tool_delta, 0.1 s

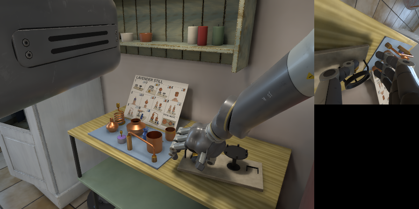R 96 430 600, -32 77 56, -84 -50 20, 45, tips 0 -35 176, 30 33 178, 0 34 178, -30 33 178. Base. Camera 484, -1 38 93, 100 2 0

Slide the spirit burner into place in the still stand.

R499499501500500500503t500497501i500499500m500500500r500500501 B500500500
